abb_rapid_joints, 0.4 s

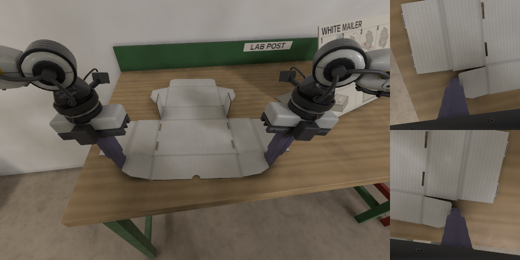R joints 106 53 -102 115 -78 82 -121, 407 -200 18, 0 9 -100, 2 -100 -9, 0. L joints 118 51 -115 118 -74 75 -117, 397 195 19, 0 -9 -100, 3 -100 9, 0. Torso joints 212. Base. Head 0 45. Camera 151 0 383, 71 0 -71, 0 -100 0
T_ROB_R: MoveAbsJ [106.2,52.9,-101.9,115.3,-77.9,82.3,-120.6], vmax, fine, tool0;
T_ROB_R: g_MoveTo 0.0;
T_ROB_L: MoveAbsJ [117.7,50.9,-115.0,118.0,-73.9,75.1,-117.0], vmax, fine, tool0;
T_ROB_L: g_MoveTo 0.0;
Set_torso [211.7];
Set_base [0.0,0.0,0.0];
Set_head [0.0,45.1];

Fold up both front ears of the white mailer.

T_ROB_R: MoveAbsJ [103.7,60.0,-96.2,114.5,-68.7,75.7,-128.6], vmax, fine, tool0;
T_ROB_R: g_MoveTo 0.1;
T_ROB_L: MoveAbsJ [115.4,59.6,-109.6,117.8,-65.9,69.2,-125.8], vmax, fine, tool0;
Set_head [-0.1,45.0];
